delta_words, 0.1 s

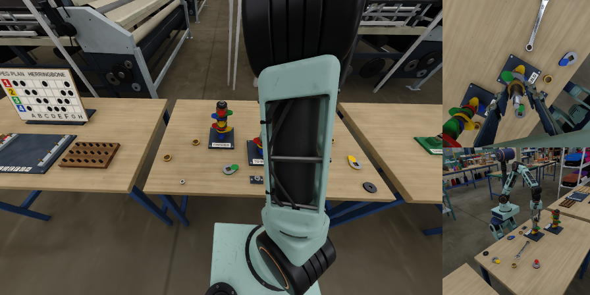R 210 453 482, 0 100 -1, 68 -1 -74, 40. Base. Camera 1487, 0 78 62, 100 0 0

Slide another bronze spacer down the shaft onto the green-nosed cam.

R down 36 tipaway 0 close 4 B500500500
